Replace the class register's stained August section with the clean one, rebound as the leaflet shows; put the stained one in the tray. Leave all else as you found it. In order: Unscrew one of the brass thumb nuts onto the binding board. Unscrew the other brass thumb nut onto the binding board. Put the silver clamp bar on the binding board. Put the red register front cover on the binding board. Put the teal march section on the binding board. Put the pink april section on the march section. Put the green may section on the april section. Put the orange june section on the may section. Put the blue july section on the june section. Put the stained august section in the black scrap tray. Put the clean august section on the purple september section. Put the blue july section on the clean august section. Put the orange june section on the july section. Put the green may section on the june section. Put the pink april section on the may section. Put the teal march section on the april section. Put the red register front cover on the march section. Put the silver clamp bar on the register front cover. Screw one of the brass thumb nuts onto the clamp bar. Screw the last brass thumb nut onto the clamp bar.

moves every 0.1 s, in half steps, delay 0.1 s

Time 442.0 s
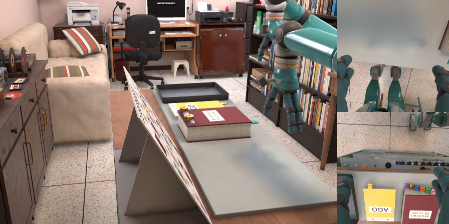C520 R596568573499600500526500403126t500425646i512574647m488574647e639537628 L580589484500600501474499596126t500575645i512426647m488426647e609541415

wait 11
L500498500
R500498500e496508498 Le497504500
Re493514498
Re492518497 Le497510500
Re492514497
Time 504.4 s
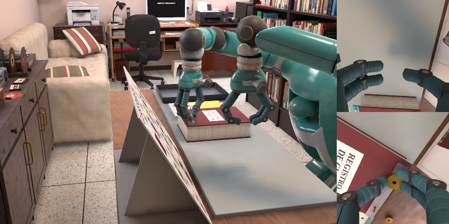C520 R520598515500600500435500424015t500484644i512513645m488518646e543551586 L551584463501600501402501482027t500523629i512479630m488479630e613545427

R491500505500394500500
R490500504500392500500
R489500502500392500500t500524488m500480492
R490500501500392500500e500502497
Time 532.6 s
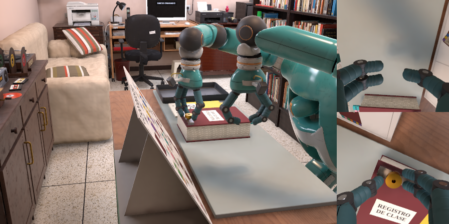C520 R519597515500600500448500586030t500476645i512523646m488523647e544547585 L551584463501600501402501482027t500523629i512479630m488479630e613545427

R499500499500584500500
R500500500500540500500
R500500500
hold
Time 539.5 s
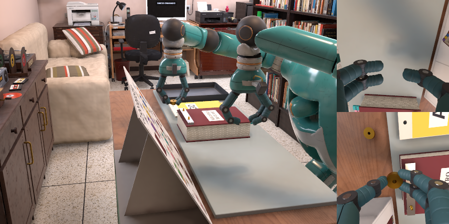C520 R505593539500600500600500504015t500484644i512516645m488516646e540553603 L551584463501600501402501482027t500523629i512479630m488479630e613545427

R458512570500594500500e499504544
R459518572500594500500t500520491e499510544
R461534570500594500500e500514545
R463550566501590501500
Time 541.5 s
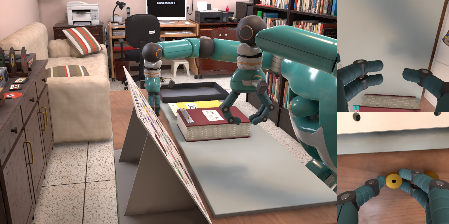C520 R487617570499600500517500401020t500481645i512518646m488518646e540564623 L551584463501600501402501482027t500523629i512479630m488479630e613545427

Rt500491500m500509500
Rt500492500i500504501m500508501
R500496500t500498500m500506501 L497500506
R500482500 L488504519
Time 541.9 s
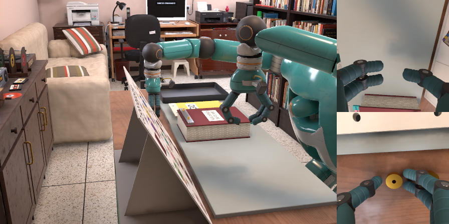C520 R487617570499600500517500402036t500472645i512525646m488526646e540564623 L551584463501600501402501482027t500523629i512479630m488479630e613545427

R500466500m500500501e500476494 L478506539
R499450499m500497500 L469510558
R508444506 L459512574
R533446522500500497500 L453514585
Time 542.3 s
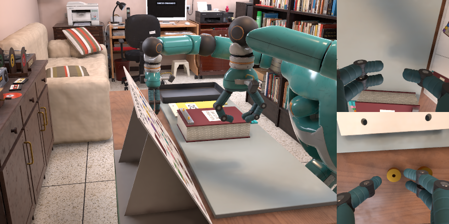C520 R487610570499600500517500401037t500473645i512526647m488528647e540560623 L547586471501600501402501482027t500523629i512479630m488479630e607545431

R556452538 L450514591
R574462546 L450514591
R582472552 L450514591
R584476554e542480583 L450514591
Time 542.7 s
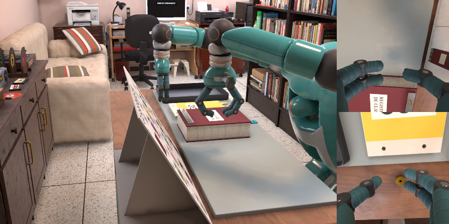C520 R498600577500600500517500402036t500473645i512526647m488526647e544556634 L536589490502600501402502482027t500523629i512479630m488479630e592546444

R584474554 L449514589500502503500
R586474554499500499500 L449514589
R585474555 L452514587
R584474554 L456518580
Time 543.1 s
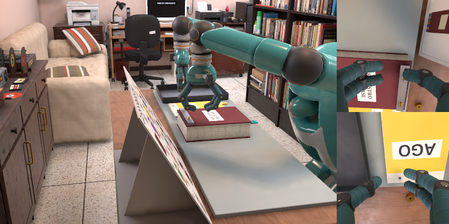C520 R517594588499600500517500402036t500473645i512526647m488526647e554552652 L525592510501600501401501483027t500523629i512479630m488479630e580547462

R581476551 L463518566
R575478548 L475520544
R564480542 L487518525
R547484528 L495512510
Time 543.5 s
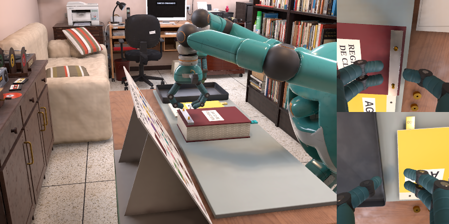C520 R535589600499600500517500402036t500473645i512526647m488526647e567549665 L517596525502600501402502483027t500523629i512479630m488478630e574550478

R529492517
R512496508
hold
hold
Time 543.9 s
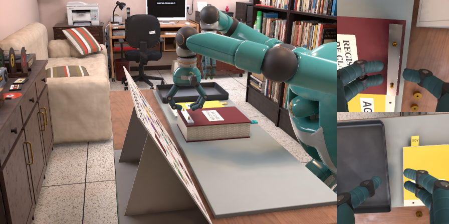C520 R542587604499600500517500401036t500473645i512526647m488526647e573548669 L517597526501600501401501483027t500523629i512479630m488478630e573550479

hold
L501514501
L503530503
L503534503
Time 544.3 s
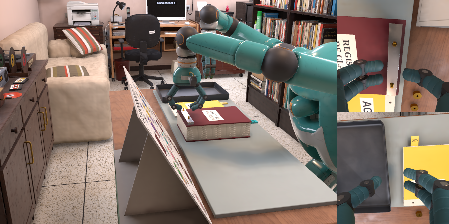C520 R542587604500600500517500402036t500473645i512526647m488526647e573548669 L517598526501600501401501483027t500523629i512479630m488478630e573551479

L501526501e499506496
L501514501
hold
hold
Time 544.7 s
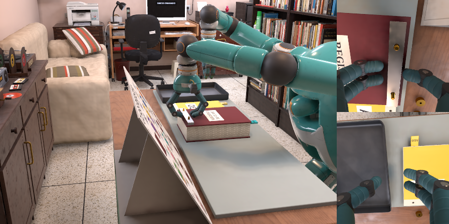C520 R542587604500600500517500402036t500473645i512526647m488526647e573548669 L517604526501600501402501483027t500523629i512479630m488478630e573553478

hold
Lt500495500i500504500m500504500
Li500505500m500505500
Lt500495500i500505500
Lt500502500i500505500m500505500
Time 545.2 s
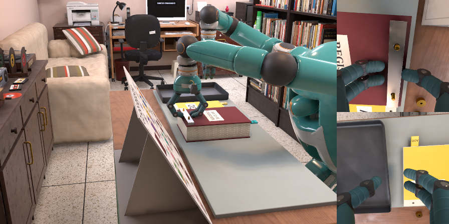C520 R542587604500600500517500402036t500473645i512526647m488526647e573548669 L517604527501600501402501483022t500520629i512481630m488481630e573553478

Li500505500m500505500
Li500505500m500505500
Li500502500m500505500
Lt500497499m500500499
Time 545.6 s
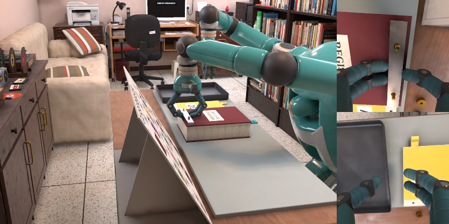C520 R542587604500600500517500402036t500473645i512526647m488526647e573548669 L517604527501600501401501483018t500522630i512486631m488486631e573553478

Lt500494498i500501499m500500499
Lt500493497i500502498m500501498
Lt500495498
L500492500t500495498i500504498m500505498
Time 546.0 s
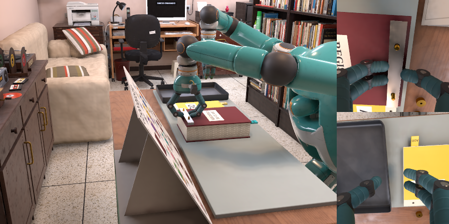C520 R542587604500600500517500402036t500473645i512526647m488526647e573548669 L517604527501600501402501483016t500519629i512486630m488486630e573553478

L500484500t500495499
L500474500
L499470499m500504499
L499470499
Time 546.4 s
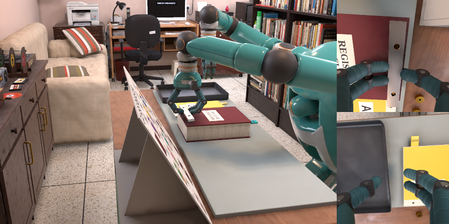C520 R542587604500600500517500402036t500473645i512526647m488526647e573548669 L517600526501600501401501483015t500519630i512487630m488487630e573551478

L500474500
L499484501
Lt500495498i500504499m500504499
L500500500t500497499i500503500m500503499
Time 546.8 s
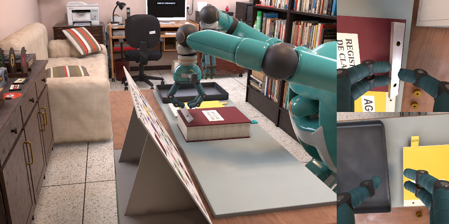C520 R542587604500600500517500401036t500473645i512526647m488526647e573548669 L517596526501600501401501483009t500515628i512490629m488490630e574549479

Lt500497499i500503500
Lt500497502i500503502m500503502
Lt500497502i500503502m500503502
Lt500506501i500490501m500490501
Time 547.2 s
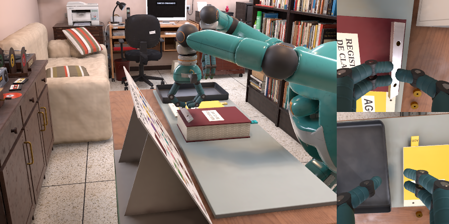C520 R542587604500600500517500402036t500473645i512526647m488526647e573548669 L517596526501600501401501483002t500512629i512493630m488493630e574549479

Lt500511501i500485500m500485500
Lm500487500
Lt500506500
hold
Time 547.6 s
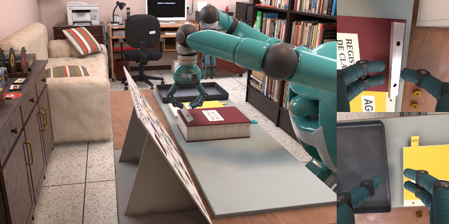C520 R542587604500600500517500402036t500473645i512526647m488526647e573548669 L517596526501600501401501483024t500521630i512480631m488480631e574549479

hold
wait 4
L500508500
L499514501
hold
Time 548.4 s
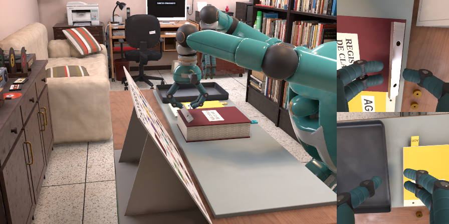C520 R542587604500600500517500402036t500473645i512526647m488526647e573548669 L517596526501600501401501483027t500523629i512478631m488479631e574549479

hold
hold
L497510500
L497520500500502500500
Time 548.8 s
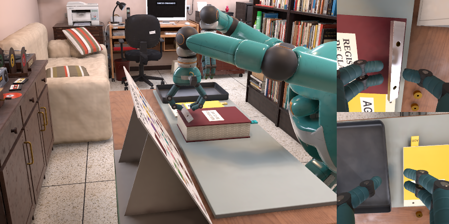C520 R542587604500600500517500402036t500473645i512526647m488526647e573548669 L517598527501600501401501483027t500523629i512478631m488479631e573550479

L497522500
L499516501
hold
hold
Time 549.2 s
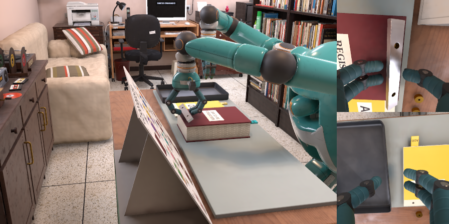C520 R542587604500600500517500402036t500473645i512526647m488526647e573548669 L516602527501600501401501484027t500523629i512478631m488479631e573552479

hold
L500500497500500494500
L502500496502500490500
L501502499502500485500
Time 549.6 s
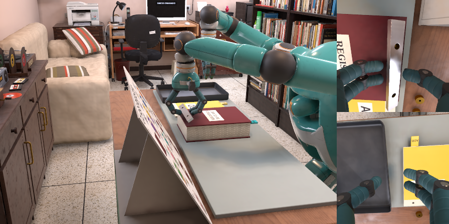C520 R542587604500600500517500402036t500473645i512526647m488526647e573548669 L516602526504600501401504484027t500523629i512478631m488479631e573552480

L500500500504500480500
L499500501504498478500
L499500499503500476500
L499500499503500479500
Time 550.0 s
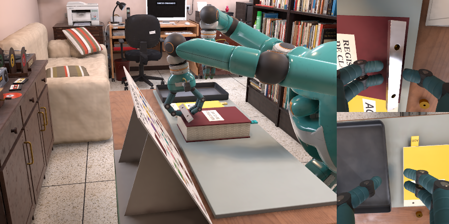C520 R542587604500600500517500402036t500473645i512526647m488526647e573548669 L517602526519598504403519484027t500523629i512478631m488479631e571554487

L500500500502500482500
L503498500501500486500
L504498502
L503498500500500497500e500504518
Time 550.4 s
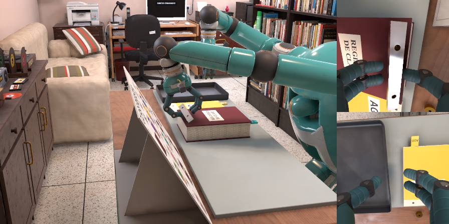C520 R542587604500600500517500402036t500473645i512526647m488526647e573548669 L517602527531595506406532484027t500523629i512478631m488479631e571558506

L500500497e501504513
R500500500
hold
hold
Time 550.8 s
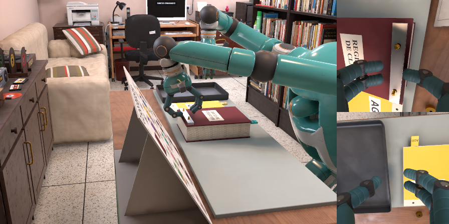C520 R542587604500600500517500401036t500473645i512526647m488526647e573548669 L518601526532595506407532485027t500523629i512478631m488479631e571558508

L496502498498500504500t500498500m500501500e498492456
L497502500497500511500i500502500e496486415
L501500499498500518500
L501496501499498523500
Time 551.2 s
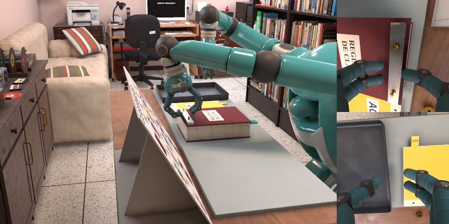C520 R542587604500600500517500401036t500473645i512526647m488526647e573548669 L517602526526596504405526484025t500521629i512479631m488479631e571557499

L501500501497498521500
L501498501496500522500
L501498501496500522500
L501498501499500520500
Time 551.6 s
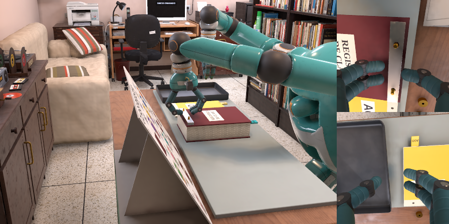C520 R542587604500600500517500402036t500473645i512526647m488526647e573548669 L517601526509600502402509483024t500521629i512480631m488480631e572553484

L500500500499500511500
hold
hold
hold
L500508500
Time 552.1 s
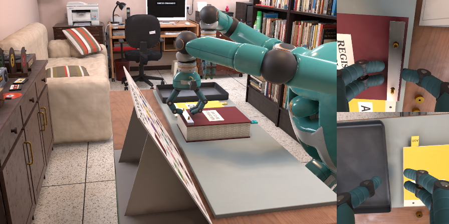C520 R542587604500600500517500401036t500473645i512526647m488526647e573548669 L517601526502600501402502483024t500521629i512480631m488480631e573552479

L500514500500502500500
L500516500
L500512500
hold
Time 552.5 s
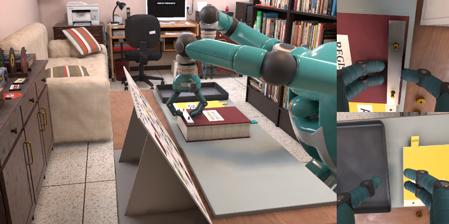C520 R542587604500600500517500402036t500473645i512526647m488526647e573548669 L517603527502600501401502484024t500521629i512480631m488480631e573553478

hold
L500502500
hold
Lt500496500i500505500m500505500
hold
Li500505500m500505500
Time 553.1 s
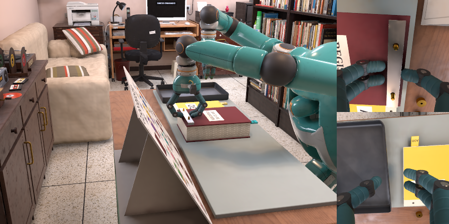C520 R542587604500600500517500402036t500473645i512526647m488526647e573548669 L517604527502600501401502484020t500520629i512482631m488482631e573553478

Lt500502500i500502500m500505500
Lt500501499m500501499
Lt500498499i500502499m500501499
Lt500495498i500503499m500502499
Lm500502499
Lt500495499i500504499m500503499
hold
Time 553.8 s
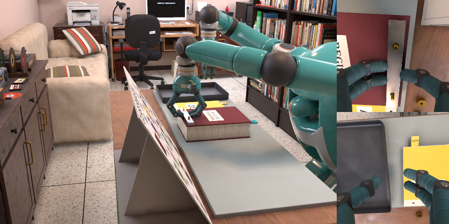C520 R542587604500600500517500402036t500473645i512526647m488526647e573548669 L517604527502600501401502483016t500518629i512485630m488485630e573553478

Lm500504499
Lt500496498i500504498
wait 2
L500498500
L499496499
L499492499
L500490500
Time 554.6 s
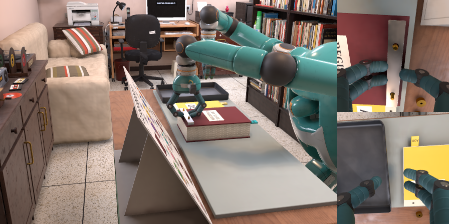C520 R542587604500600500517500402036t500473645i512526647m488526647e573548669 L517604526502600501401502483016t500518629i512485631m488485631e573553478

L500488500
L500486500
L500486500
L500486500
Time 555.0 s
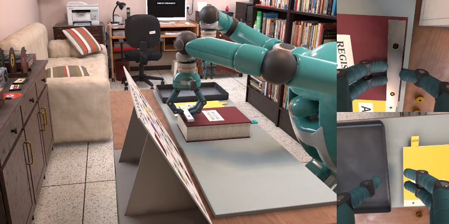C520 R542587604500600500517500402036t500473645i512526647m488526647e573548669 L517601526502600501401502483016t500518629i512485631m488485631e573552479

L500484500
L500484500
L500484500
L500486500
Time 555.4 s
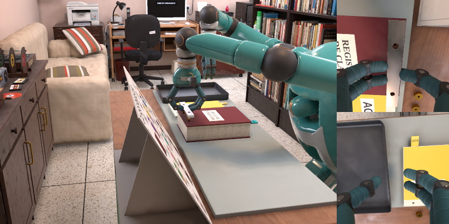C520 R542587604500600500517500402036t500473645i512526647m488526647e573548669 L517598526502600501401502484016t500518629i512485631m488485631e573550479

L500488500
hold
hold
hold
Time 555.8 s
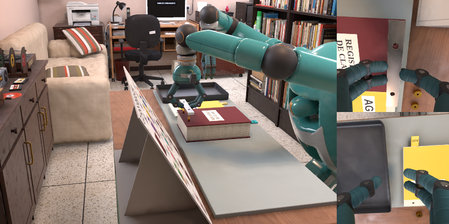C520 R542587604500600500517500402036t500473645i512526647m488526647e573548669 L517596526502600501401502484016t500518629i512485631m488485631e573549480

L509498483
L522498464
L533500441e524492428
L544500423e534488413
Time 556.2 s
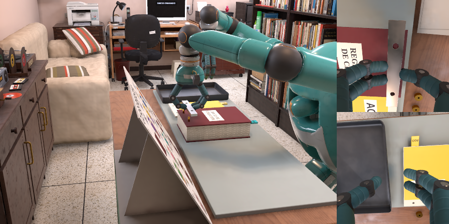C520 R542587604500600500517500402036t500473645i512526647m488526647e573548669 L520596521501600501401501484016t500518629i512485631m488485631e575549475

L550498409
L552498405
L553498404
L555500405
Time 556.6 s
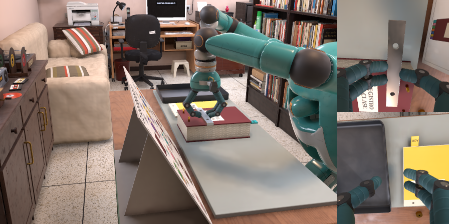C520 R542587604500600500517500402036t500473645i512526647m488526647e573548669 L529595504501600501401501484016t500518629i512485630m488485631e584547454

L555502405500498497500
L553506404
L553516404
L552524405
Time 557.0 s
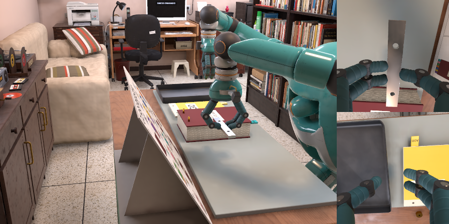C520 R542587604500600500517500402036t500473645i512526647m488526647e573548669 L542597480501600501402501483016t500518629i512485630m488485631e598548436

L552528408
L551532411e577508454
L553534409e580506460
L552536408e580508466
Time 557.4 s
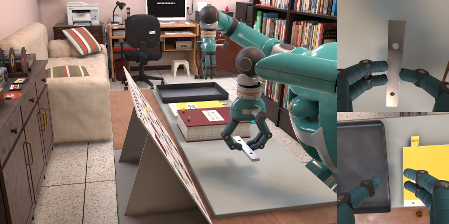C520 R542587604500600500517500402036t500473645i512526647m488526647e573548669 L553603459501600501402501483016t500518629i512485630m488485631e615551424

L549536410
L545538419
L533544444
L520548468
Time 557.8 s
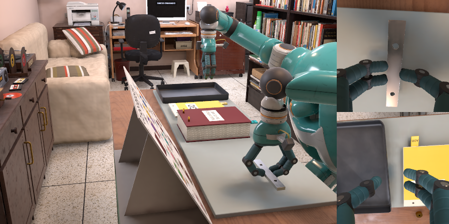C520 R542587604500600500517500402036t500473645i512526647m488526647e573548669 L564612441501600501402501482016t500518629i512485630m488485631e632553417

L508538488
L502524496
L500512500
L500506500501500499500
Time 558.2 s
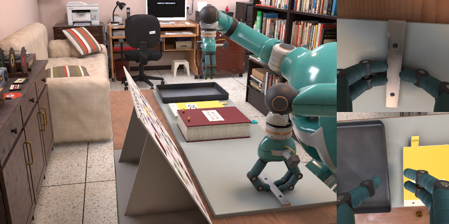C520 R542587604500600500517500401036t500473645i512526647m488526647e573548669 L565618438501600501402501483016t500518629i512485630m488485630e635555416

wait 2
Lt500497499i500503499
L500504500t500499500i500501500m500501500
Lt500501500i500499500m500499500
Lt500502500i500498500m500498500
Lt500504500i500496500m500496500
L500502500t500505500i500495500m500495500
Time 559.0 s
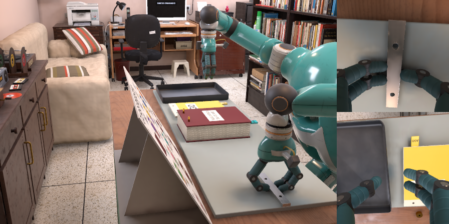C520 R542587604500600500517500402036t500473645i512526647m488526647e573548669 L565618438502600501402502483018t500519628i512484630m488484630e635555416

L500490500t500507502i500492501m500492501
L500474500t500506502i500492501m500492501
L500466500t500502501i500496500m500496500
L500470500t500499500i500499500m500499500
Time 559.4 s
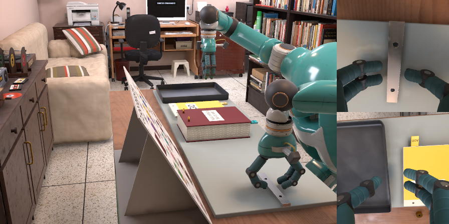C520 R542587604500600500517500402036t500473645i512526647m488526647e573548669 L565615438502600501402502483032t500526630i512476631m488476631e635555416

L500484500t500498500i500501500m500501500
hold
L500500500
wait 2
Lt500510506i500490507m500490507
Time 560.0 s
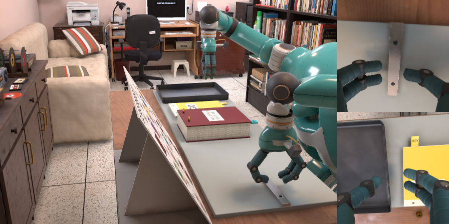C520 R542587604500600500517500402036t500473645i512526647m488526647e573548669 L565612438502600501402502483030t500524630i512477631m488477631e635554416

Lt500536511i500464513m500464513
Lt500560504i500437505m500437505
Lt500564489i500435491m500435491
Lt500543485i500458487m500458487
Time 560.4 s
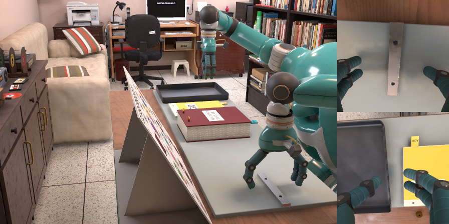C520 R542587604500600500517500402036t500473645i512526647m488526647e573548669 L565612438502600501402502483124t500570640i512429643m488429643e635554416

Lt500521488i500480488m500480488
Lm500493494
hold
L500498500t500496504i500504503m500504503
